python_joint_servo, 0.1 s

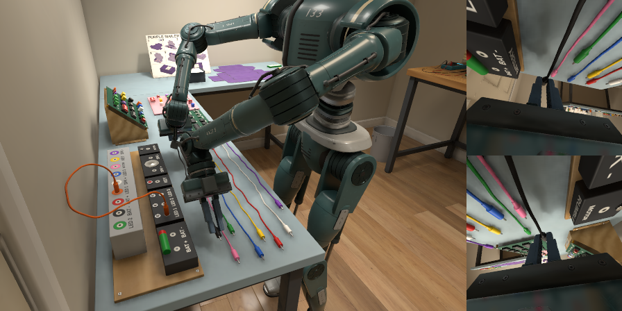R joints 82 23 -123 85 68 -93 -19, 457 -271 879, 1 -68 -73, 100 -1 2, 11. L joints 79 22 -119 82 67 -96 -20, 457 254 878, -2 68 -73, -100 -2 1, 11. Torso joints 489. Base. Camera 609 776 1365, -31 -82 -48, -94 35 0
right.servo_j([1.433, 0.409, -2.154, 1.475, 1.186, -1.623, -0.326])
right.gripper.move(0.011)
left.servo_j([1.385, 0.381, -2.081, 1.431, 1.178, -1.681, -0.349])
left.gripper.move(0.011)
torso.move(0.489)
base.move(0.000, 0.000, 0.000)

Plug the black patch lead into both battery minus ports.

right.servo_j([1.531, 0.524, -2.065, 1.605, 1.254, -1.643, -0.277])
right.gripper.move(0.000)
left.servo_j([1.489, 0.517, -1.993, 1.587, 1.262, -1.680, -0.298])
left.gripper.move(0.000)
